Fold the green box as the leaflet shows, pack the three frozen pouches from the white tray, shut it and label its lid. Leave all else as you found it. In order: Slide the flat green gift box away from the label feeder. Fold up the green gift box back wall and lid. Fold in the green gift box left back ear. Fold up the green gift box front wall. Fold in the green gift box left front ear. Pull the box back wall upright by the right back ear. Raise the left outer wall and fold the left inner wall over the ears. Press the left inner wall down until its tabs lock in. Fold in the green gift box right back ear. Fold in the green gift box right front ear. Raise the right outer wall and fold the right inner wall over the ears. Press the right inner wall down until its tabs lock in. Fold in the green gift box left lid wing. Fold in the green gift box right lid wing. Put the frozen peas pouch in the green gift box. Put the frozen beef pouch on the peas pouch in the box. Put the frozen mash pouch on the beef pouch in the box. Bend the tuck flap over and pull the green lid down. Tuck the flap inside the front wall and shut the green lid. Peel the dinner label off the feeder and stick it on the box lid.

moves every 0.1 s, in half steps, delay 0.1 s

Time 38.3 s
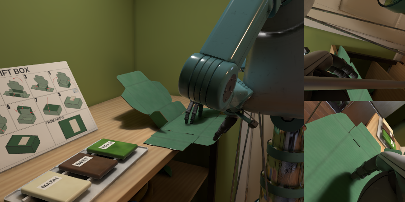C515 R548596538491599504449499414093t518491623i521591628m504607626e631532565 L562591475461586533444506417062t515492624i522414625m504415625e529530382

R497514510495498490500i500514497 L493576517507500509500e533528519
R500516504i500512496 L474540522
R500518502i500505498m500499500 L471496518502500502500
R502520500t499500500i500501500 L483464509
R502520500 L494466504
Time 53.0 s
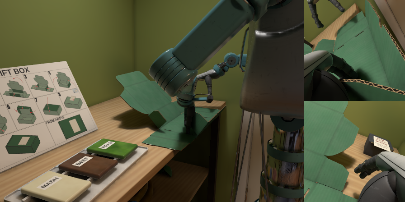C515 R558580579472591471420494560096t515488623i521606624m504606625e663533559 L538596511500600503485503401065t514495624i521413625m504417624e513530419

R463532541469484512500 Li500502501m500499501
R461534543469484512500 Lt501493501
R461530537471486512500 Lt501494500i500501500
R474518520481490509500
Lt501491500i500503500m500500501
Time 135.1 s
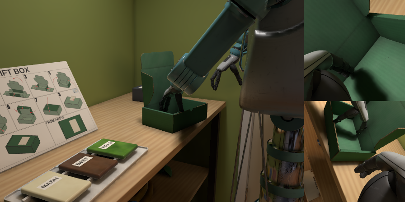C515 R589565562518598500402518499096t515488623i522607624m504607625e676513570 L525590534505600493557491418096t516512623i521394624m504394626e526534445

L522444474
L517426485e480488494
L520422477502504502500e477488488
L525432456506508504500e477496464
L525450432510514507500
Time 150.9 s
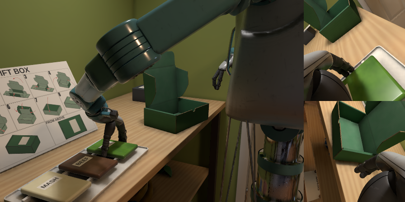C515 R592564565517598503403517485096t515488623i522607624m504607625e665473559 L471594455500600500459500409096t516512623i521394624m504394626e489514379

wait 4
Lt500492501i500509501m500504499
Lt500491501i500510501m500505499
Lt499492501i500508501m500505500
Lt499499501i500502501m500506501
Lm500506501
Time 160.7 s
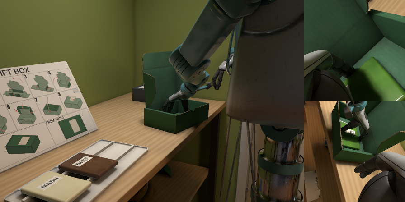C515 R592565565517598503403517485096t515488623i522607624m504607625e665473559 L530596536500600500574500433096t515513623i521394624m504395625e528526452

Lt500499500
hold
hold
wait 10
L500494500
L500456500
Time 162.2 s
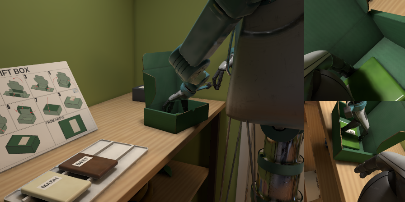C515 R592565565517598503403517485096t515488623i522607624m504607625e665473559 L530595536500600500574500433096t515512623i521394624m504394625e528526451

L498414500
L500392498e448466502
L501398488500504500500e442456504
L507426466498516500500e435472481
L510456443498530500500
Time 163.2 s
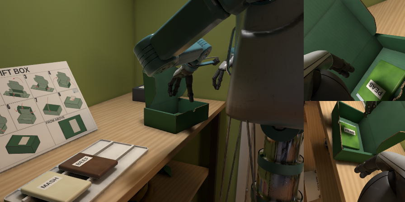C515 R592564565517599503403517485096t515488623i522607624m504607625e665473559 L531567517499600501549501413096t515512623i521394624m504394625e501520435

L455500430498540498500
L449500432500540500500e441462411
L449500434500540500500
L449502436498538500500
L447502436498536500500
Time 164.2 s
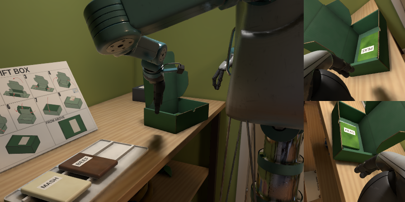C515 R592564565517599503403517485096t515488623i522607624m504607625e665473559 L505568480498600501490501401096t515512623i521394624m504394625e480501389

L426508418500514506500
L426506418500516506500
L428506418502516506500
L428508416500516506500
L428508416500516506500
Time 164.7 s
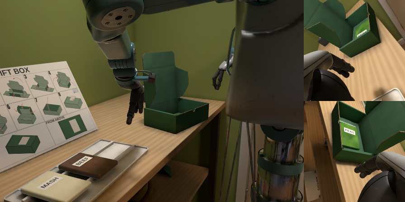C515 R592564565517599503403517485096t515488623i522607624m504607625e665472559 L486569458493600503476501403096t515512623i521394624m504394625e483490369

L428508416500516504500
L428508416500516504500
L428508418502516506500
L434508423502516506500
L460504451
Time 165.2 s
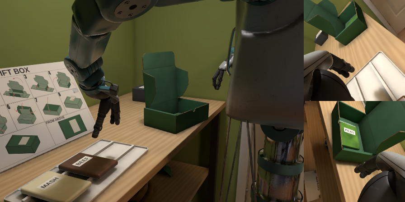C515 R592564565517599503403517485096t515488623i522607624m504607625e665472559 L467571436489599505463501407096t515512623i521394624m504394625e489487358

L485500483500504502500
hold
hold
hold
hold
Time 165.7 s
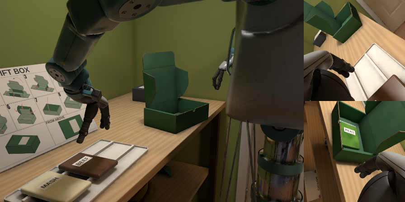C515 R592564565517598503403517485096t515488623i522607624m504607625e665472559 L461572429487599506459500409096t515512623i521394624m504394625e490487356

hold
hold
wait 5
L489542491495500488500
L479582484490500477500e473542560
L481590487491500481500e477548560
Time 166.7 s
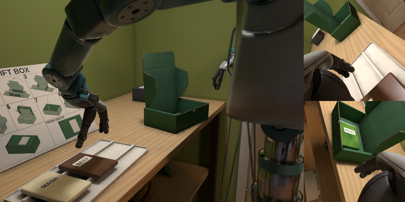C515 R592564565517599503403517485096t515488623i522606624m504607625e665472559 L460577428493600504459501409096t515512623i521394624m504394625e489489358

L488574493495500492500e489542545
L498556496496500496500
L500540500
L500522500
hold
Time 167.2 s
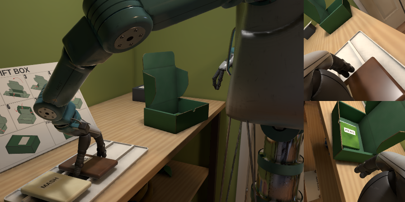C515 R592564565517598503403517485096t515488623i522607624m504607625e665472559 L459593427501600500459500409096t515512623i521394624m504394625e485499370

hold
L500500500
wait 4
Lt500492502i500504501m500504500
Lm500505500
Lt500497501i500506501m500505500
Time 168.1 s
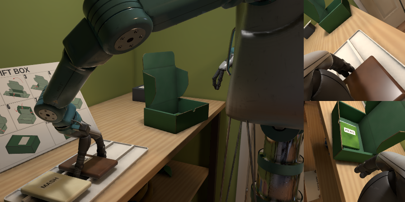C515 R592564565517598503403517485096t515488623i522607624m504607625e665472559 L458594426500600500459500409096t515510623i521397625m504396625e485500370

Li500502501m500505500
Lt500493502i500505501m500501500
Lt500484504i499509502m500503500
Lt500476505i499515503m500505501
Lm500506501
Lm500507501
hold
Li500515502m500507500
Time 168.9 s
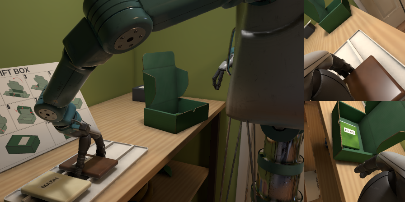C515 R592564565517598503403517485096t515488623i522607624m504607625e665472559 L458593426500600500459500409093t515507624i521399625m504399626e485500370

hold
hold
hold
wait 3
L500454500
L506412506
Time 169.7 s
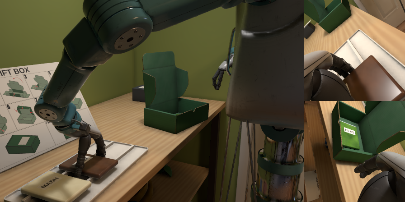C515 R592564565517598503403517485096t515488623i522606624m504607625e665472559 L459593426500600499459500409092t515507624i521400625m504399625e485500370

L524408528502496500500
L548432554502490500500
L565460571500488500500e496474496
L572478580500486500500e489486515
L574486584502486498500e484492529
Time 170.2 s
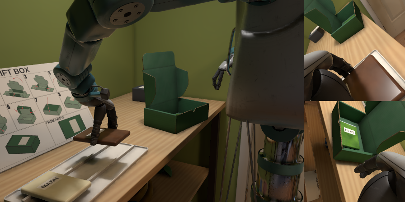C515 R592564565517598503403517485096t515488623i522607624m504607625e665472559 L469575438500600499465499406092t515507624i521400625m504399625e486490363

L576488582502486498500
L576488582500486500500
L578486582500486500500
L576486584502486498500t501480503
L576488582502484498500
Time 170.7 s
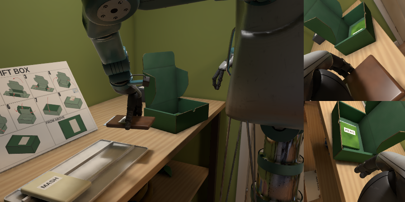C515 R592564565517598503403517485096t515488623i522607624m504607625e665472559 L489572460500600500477499403092t515507625i521400625m504399625e481488374

L576488582500484498500
L576488582500484500500
L574488582502486500500
L572488582502486500500
L568490581500482500500e513542589
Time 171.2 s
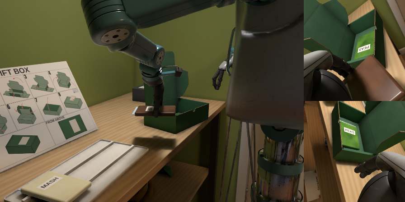C515 R592564565517598503403517485096t515488623i522607624m504607625e665472559 L508570482500600500490500400091t515506625i521400625m504399625e479498392

L562492577500478500500e519538590
L551494568502472500500
L540496557502466500500
L534496553502462500500
L532498553500460500500
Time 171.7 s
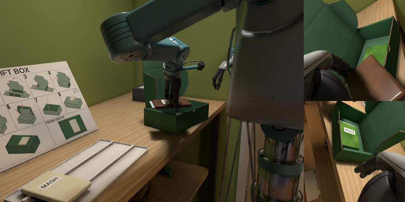C515 R592564565517598503403517485096t515488623i522607624m504607625e665473559 L522568500500600500515500401091t515506625i521400625m504399625e485509413

L532500555500460500500
L532498555500462500500e547524572
L532498553500462500500e551518572
L530500552500460502500e557516571
L526502556502462502500e563514569
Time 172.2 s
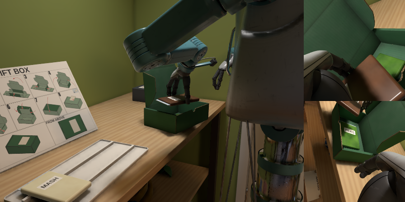C515 R592564565517598503403517485096t515488623i522607624m504607625e665472559 L530568515501600500549499413091t515506625i521400625m504399625e496517432

L519506564502464500500e565508567
L502514580500464500500e571498570
L487520589500470500500e573490570
L487516561500482502500e549490544
hold
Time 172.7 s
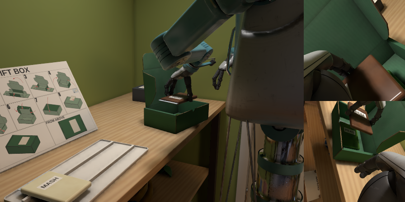C515 R592564565517598503403517485096t515488623i522607624m504607625e665472559 L531572534501600499574499433091t515506625i521400625m504399625e514518450

hold
hold
L500498500502500500500t500482503m500507501
hold
hold
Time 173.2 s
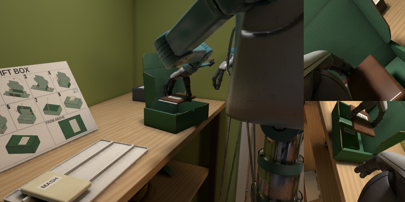C515 R592564565517598503403517485096t515488623i522607624m504607625e665472559 L531572535500600500575500433092t515507625i521400625m504400626e516517452

hold
hold
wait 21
L496532504
L494566506
L496580504
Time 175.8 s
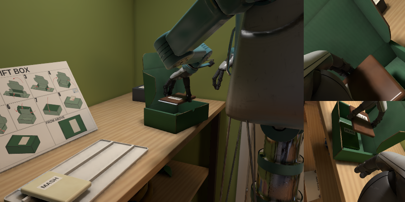C515 R592564565517598503403517485096t515488623i522607624m504607625e665472559 L530574535500600500575500433092t515507625i521400625m504400626e517518452

L500572502
R500500500 L500552500
L500532500
L500522500
L500520498
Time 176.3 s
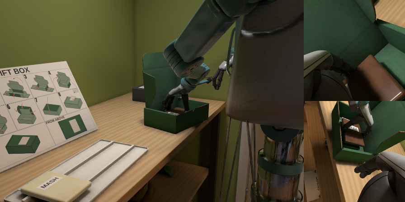C515 R592564565517598503403517485096t515488623i522607624m504607625e665473559 L529591536500600500575500434092t515507625i521400625m504400626e525523452

hold
L500502500
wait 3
Lt500482503
hold
Lt500489502i500509502m500504500
Lt500497500i500502500m500501500
Lt500501500i500499500m500499500
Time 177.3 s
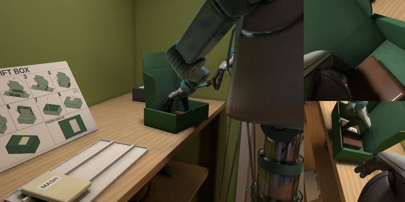C515 R592564565517598503403517485096t515488623i522607624m504607625e665473559 L529593536500600500575500433092t515508624i522400625m504400626e525524452

L500498500t500501500i500498500m500498500
L500496500t500501500i500498500m500497500
L500496500t500501500i500498500m500497500
Li500498499m500497500
Lt500501500
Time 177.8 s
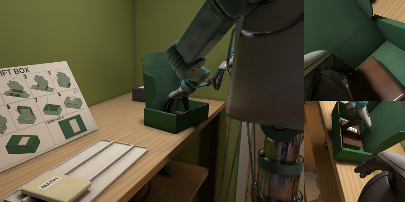C515 R592564565517598503403517485096t515488623i522607624m504607625e665473559 L530592536500600500575501433096t515510624i522396625m504396626e525524452

L500500500t500501500i500498500
Lt500501500i500496499m500499500
hold
Lt500501500
hold
hold
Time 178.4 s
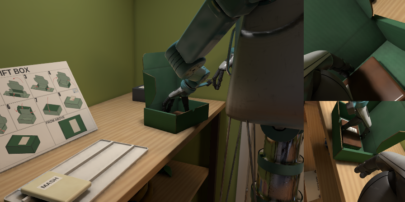C515 R592564565517598503403517485096t515488623i522607624m504607625e665473559 L529592536500600500575501433096t515511623i522394624m504394626e525524452

Li499500500
hold
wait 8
L500454500e474482502
L500410498500502500500e454470500
L501398488500506500500e444470492
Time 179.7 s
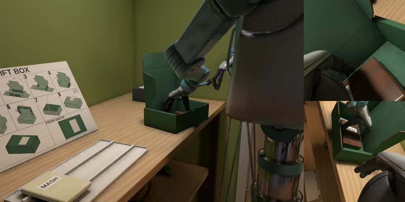C515 R592564565517599503403517485096t515488623i522607624m504607625e665473559 L530586536500600501574501433096t515512623i521394624m504394626e520520452

L504412474498512500500
L508440452498524500500
L511464433498534500500
L508480420498538500500
L500484420498540500500
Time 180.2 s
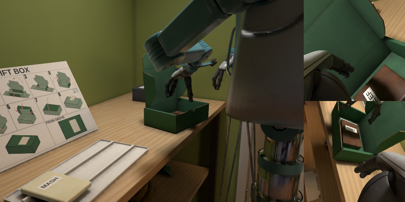C515 R592565565517599503403517485096t515488623i522607624m504607625e665473559 L531569527499600501563501422096t515512623i521394624m504394626e508518445

L484490425498540498500e430484424
L469494427498540498500e430474418
L455498428498540500500e435468411
L449498428500540500500e441464407
L447500430500540500500
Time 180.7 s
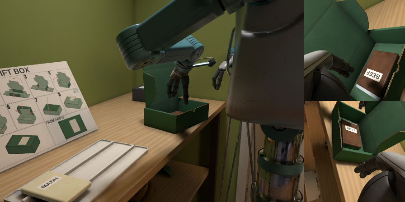C515 R592564565517599503403517485096t515488623i522607624m504607625e665473559 L525567505499600501527501404096t515512623i521394624m504394626e488512419

L447502432498540498500
L445500432498536500500
L444502425500530500500
L440504419500522502500
L434504413500516502500e491452407
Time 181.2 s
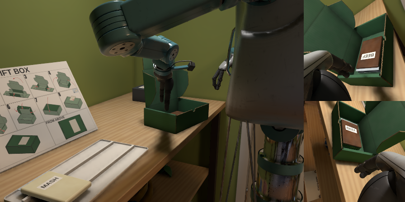C515 R592564565517599503403517485096t515488623i522607624m504607625e665472559 L512567488499600501498501400096t515512623i521394624m504394626e480503400

L433504411500512504500e497450408
L433504411500510504500e505452410
L433506409500512504500e512454417
L433506411500512504500
L433506411500512504500
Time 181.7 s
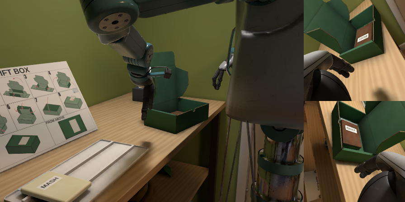C515 R592564565517599503403517485096t515488623i522607624m504607625e665472559 L495568465496600502485501401096t515512623i521394624m504394626e481491375

L433506411500512504500
L433506409500512504500
L433506409500512504500
L433506409500512504500
L433506411500512504500
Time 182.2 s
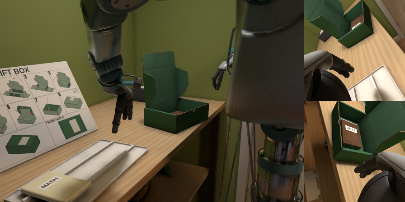C515 R592564565517599503403517485096t515488623i522607624m504607625e665473559 L478569441493600503475501403096t515512623i521394624m504394626e488484358

L435506411500512504500
L435506411502514504500
L433506411502514504500
L433504411500512506500
L433504411500512506500
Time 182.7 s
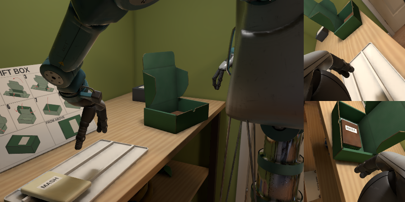C515 R592564565517599503403517485096t515488623i522607624m504607625e665473559 L460571417490599505465501407096t515512623i521394624m504394626e494483351

L438506415500510504500
L462504447500506502500
L485502481
hold
hold
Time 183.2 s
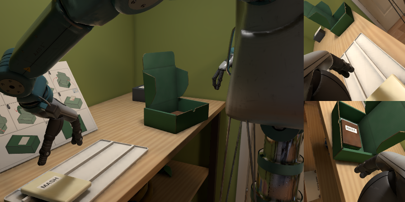C515 R592564565517598503403517485096t515488623i522607624m504607625e665473559 L448572400488599507458501409096t515512623i521394624m504394626e493485352

hold
hold
hold
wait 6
L490542493495500488500e473520542
L481580489490500477500e456556581
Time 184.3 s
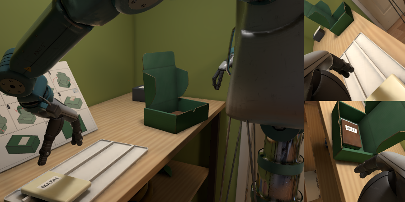C515 R592564565517598503403517485096t515488623i522607624m504607625e665473559 L448572400488599506458500409096t515512623i521394624m504394626e493485351

L481586492489502481500e468570582
L494576496e488568557
L500556496498500498500e499554536
L502542498e504540524
L500524500e503522512
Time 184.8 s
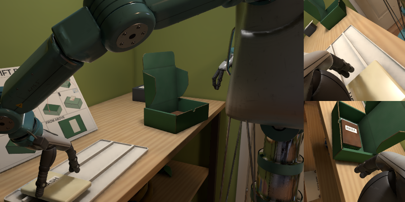C515 R592564565517598503403517485096t515488623i522607624m504607625e665472559 L446590398500600501458501409096t515512623i521394624m504394626e487500368

L500508500
hold
hold
hold
hold
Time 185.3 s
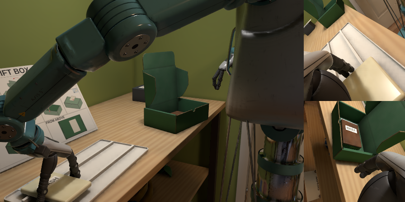C515 R592564565517598503403517485096t515488623i522607624m504607625e665472559 L446593398500600501458501409096t515512623i521394624m504394626e487503370

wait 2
Lt500492501i500504501m500503499
Lt500491501i500505501m500504499
Lt500496501i500505501m500504500
Lt500501500i500502500m500506500
Lt500495501i500503501m500501500
Lt500485502i500507502m500502500
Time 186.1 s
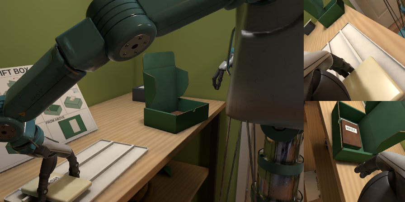C515 R592564565517598503403517485096t515488623i522607624m504607625e665472559 L446593398500600501458500409094t515508624i521399625m504400625e487503370

Lt501477502i500512503m500504501
Lt501476502i500515503m500507501
Li500516503m500508501
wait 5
L500456500
L504416506
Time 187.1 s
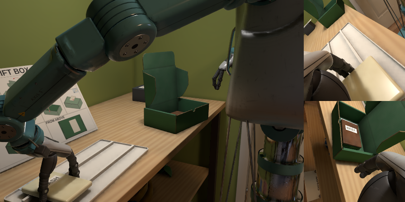C515 R592565565517598503403517485096t515488623i522607624m504607625e665472559 L446591398500600500458501409090t515504624i521399625m504399626e487500367

L520410528500496500500
L542432553500492500500
L556458575500490500500
L562478583502490498500
L566488587502490498500
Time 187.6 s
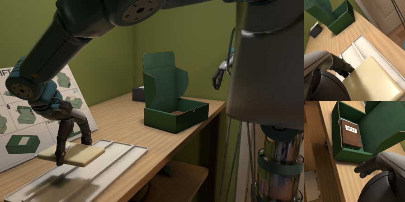C515 R592564565517598503403517485096t515488623i522607624m504607625e665472559 L455576410500600499463499407090t515504624i521399625m504399626e490489356

L568490585502490500500
L568490587502490500500
L568490585500490498500
L568492587500490498500
L568492587502488500500
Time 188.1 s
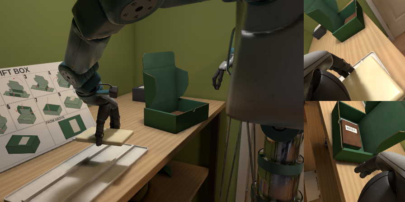C515 R592564565517598503403517485096t515488623i522607624m504607625e665472559 L472574433500600499472499404090t515504624i521399625m504399626e490488356

L568490585502488500500
L568488585502490498500
L568490585500490498500e474512556
L568492585500490500500
L566490585500488500500
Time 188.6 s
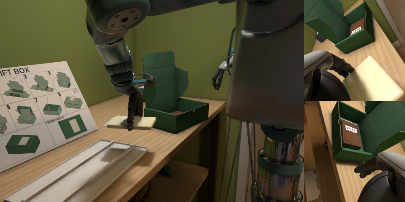C515 R592564565517598503403517485096t515488623i522607624m504607625e665472559 L490571456500600500481500402090t515504624i521399625m504399626e485491367

L568490585502488498500
L566490585502488500500
L566492585500488500500
L566490587500488500500
L566490585502488500500
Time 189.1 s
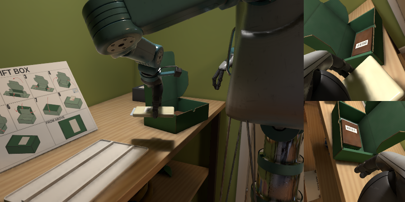C515 R592564565517598503403517485096t515488623i522607624m504607625e665472559 L507569478500600500491500400090t515504624i521399625m504399626e481502386

L560492581502486500500e515538589
L553496572500480500500e520536586
L543496563500472500500e526538576
L536498555502464500500e533540567
L532496553502462500500
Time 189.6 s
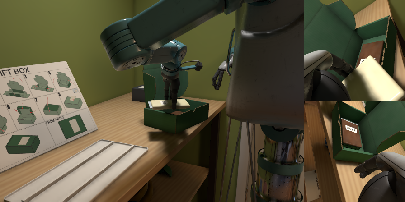C515 R592564565517598503403517485096t515488623i522607624m504607625e664472559 L521568498500600500510500401090t515504624i521399625m504399626e486513409

L532498553500462500500
L530498554500462500500
L530500552500462500500
L530500550500462502500e549512572
L530500552500462502500e551502574
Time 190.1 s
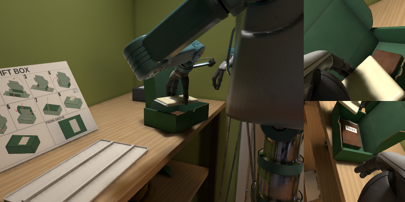C515 R592564565517598503403517485096t515488623i522607624m504607625e664472559 L528568512501600500545499410090t515504624i521399625m504399626e497521427

L526500558502464502500e555502570
L517506563502464500500e561502567
L500516576500466500500e561488571
L487520585500470500500e563476571
L487514559
